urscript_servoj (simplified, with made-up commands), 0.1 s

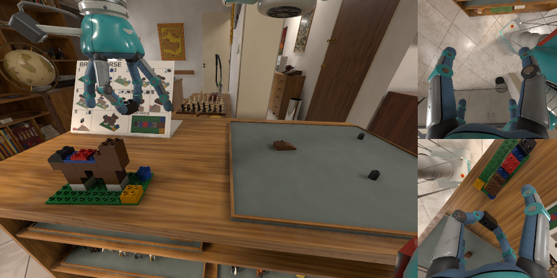R joints 86 37 -68 93 -89 94 -65, 460 -89 1023, 0 0 -100, 74 -67 0, 25, tips 0 -17 122, 76 0 121, 0 21 123, -75 0 122. L joints 128 88 -79 107 -47 115 -35, 306 326 1308, 0 0 -100, 0 -100 0, 126, tips 0 73 123, 73 0 123, 0 -73 123, -73 0 123. Torso joints 472. Base. Head -35 28. Camera 151 -53 1094, 72 -51 -46, -58 -82 0
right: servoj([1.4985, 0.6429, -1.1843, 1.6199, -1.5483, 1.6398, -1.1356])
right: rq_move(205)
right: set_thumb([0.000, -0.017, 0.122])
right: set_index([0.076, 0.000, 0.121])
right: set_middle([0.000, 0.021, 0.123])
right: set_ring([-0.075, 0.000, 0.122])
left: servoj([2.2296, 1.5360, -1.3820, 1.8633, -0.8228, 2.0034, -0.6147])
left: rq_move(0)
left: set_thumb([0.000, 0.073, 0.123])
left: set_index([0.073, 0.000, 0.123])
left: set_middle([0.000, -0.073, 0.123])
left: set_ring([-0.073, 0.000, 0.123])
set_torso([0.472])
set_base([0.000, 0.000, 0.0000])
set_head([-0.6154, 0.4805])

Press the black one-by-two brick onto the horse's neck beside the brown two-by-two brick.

right: servoj([1.5303, 0.4989, -1.2057, 1.4445, -1.5745, 1.6171, -1.2308])
right: rq_move(235)
right: set_thumb([0.000, 0.011, 0.103])
right: set_middle([0.000, -0.020, 0.089])
left: servoj([2.2297, 1.5357, -1.3820, 1.8632, -0.8220, 2.0034, -0.6140])
set_base([0.000, 0.000, -0.0002])
set_head([-0.6139, 0.4808])
